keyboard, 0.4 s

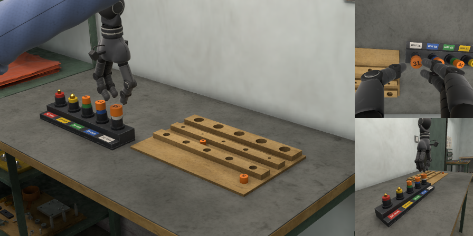R -201 603 1596, -2 100 3, -72 -4 70, 35, tips 0 -29 176, 15 28 177, -15 28 177. Camera 751, -2 39 92, 100 4 0

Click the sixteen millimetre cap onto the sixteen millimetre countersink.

> d12 r2 s9 z4 index 0 1 1
